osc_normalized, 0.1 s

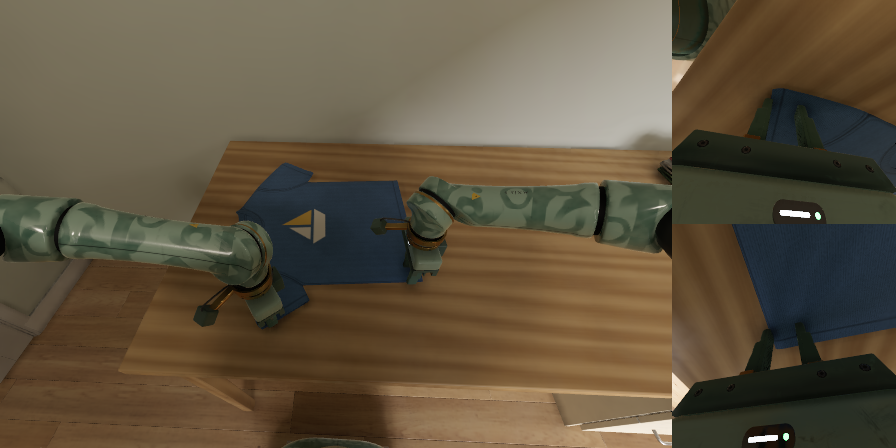R 474 -143 816, -1 0 -100, 100 7 -1, 32. L 365 152 816, -1 0 -100, 79 61 -1, 32. Base. Head 3 50. Camera 149 4 1355, 64 3 -77, 5 -100 0

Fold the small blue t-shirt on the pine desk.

[0.001, -0.001, -0.003, 0.000, 0.000, 0.000, 0.42, -0.001, 0.000, -0.004, 0.000, 0.000, 0.000, 0.41, 0.000, 0.000, 0.000, 0.000, 0.000]
